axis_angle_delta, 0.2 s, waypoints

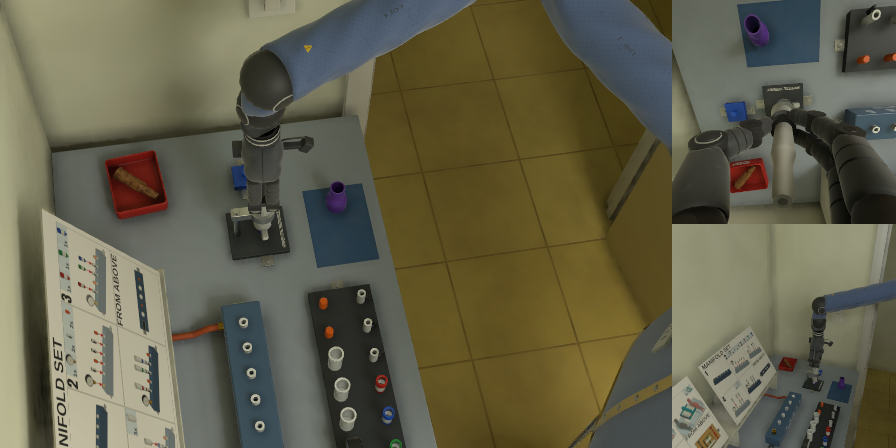R 852 -101 959, 0 0 -100, -51 86 0, 21, tips 0 -26 175, 15 15 177, -15 20 178. Base. Camera 364 720 2558, 19 -45 -87, -88 -47 5

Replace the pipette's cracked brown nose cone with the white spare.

position: 0.4 0.2 0.1; rotation: 0.00 -0.02 -1.00 25.0; gripper: 0.6; thumb: 0.0 2.6 -1.1; index: 0.0 -2.1 -0.9; middle: 0.0 -2.6 -1.1
base: 0.0 0.0 0.0
